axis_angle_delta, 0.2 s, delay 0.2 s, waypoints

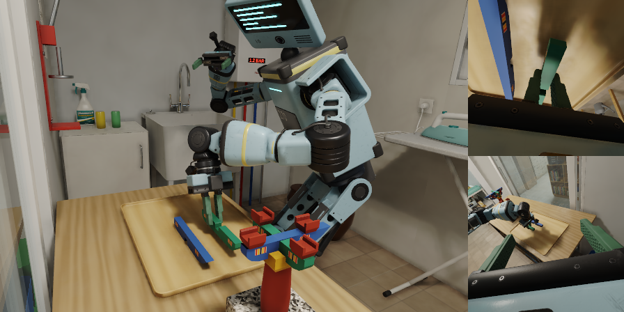R 421 -55 1193, 41 85 -33, 90 -44 -4, 110. L 436 455 806, -11 33 -94, -94 -33 -1, 17. Base. Camera 507 1177 1179, -15 -95 -27, -99 15 4

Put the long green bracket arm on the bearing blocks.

right position: 0.0 0.0 0.1
left position: -0.3 2.0 9.5; rotation: -0.06 0.02 1.00 0.5; gripper: 0.0
base: 0.0 0.0 0.0
